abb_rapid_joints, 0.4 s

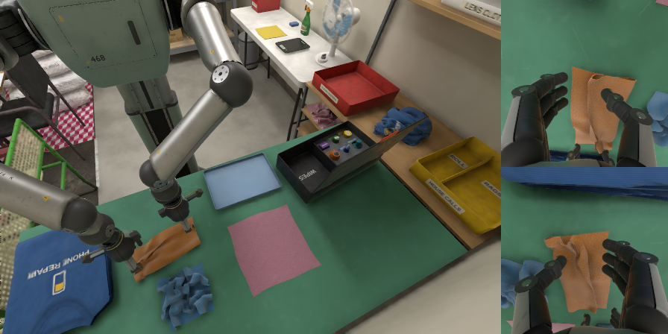R joints 86 22 -126 84 -53 0 -39, 538 -159 48, 1 0 -100, -98 -21 -1, 55, tips 0 -37 145, 23 36 147, 0 36 147, -23 36 147. L joints 83 6 -122 85 -57 -4 1, 473 16 46, 0 0 -100, 98 19 0, 52, tips 0 35 145, 23 -34 146, 0 -34 146, -23 -34 147. Torso joints 835. Base. Camera 863 120 820, -55 21 -81, 36 93 0
T_ROB_R: MoveAbsJ [86.4,22.0,-125.7,83.7,-52.5,-0.2,-39.0], vmax, fine, tool0;
T_ROB_R: g_MoveTo 55.4;
T_ROB_R: Set_thumb [0.0,-37.2,144.7];
T_ROB_R: Set_index [23.0,35.6,146.7];
T_ROB_R: Set_middle [0.0,35.9,146.6];
T_ROB_R: Set_ring [-23.0,35.6,146.6];
T_ROB_L: MoveAbsJ [83.5,5.8,-122.0,85.3,-57.2,-4.1,1.1], vmax, fine, tool0;
T_ROB_L: g_MoveTo 51.9;
T_ROB_L: Set_thumb [0.0,35.3,144.9];
T_ROB_L: Set_index [23.0,-33.5,146.3];
T_ROB_L: Set_middle [0.0,-34.3,146.5];
T_ROB_L: Set_ring [-23.0,-33.5,146.8];
Set_torso [834.5];
Set_base [0.0,0.0,0.0];

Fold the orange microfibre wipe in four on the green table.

T_ROB_R: MoveAbsJ [88.4,21.1,-125.4,84.3,-53.7,1.2,-41.6], vmax, fine, tool0;
T_ROB_R: g_MoveTo 55.5;
T_ROB_R: Set_thumb [0.0,-37.5,144.7];
T_ROB_R: Set_index [23.0,35.7,146.2];
T_ROB_R: Set_middle [0.0,36.0,146.5];
T_ROB_R: Set_ring [-23.0,36.1,145.9];
T_ROB_L: MoveAbsJ [85.0,5.5,-120.9,84.5,-58.6,-2.1,0.6], vmax, fine, tool0;
T_ROB_L: g_MoveTo 52.0;
T_ROB_L: Set_thumb [0.0,35.2,145.0];
T_ROB_L: Set_index [23.0,-33.6,146.2];
T_ROB_L: Set_middle [0.0,-34.4,146.4];
T_ROB_L: Set_ring [-23.0,-34.1,147.0];
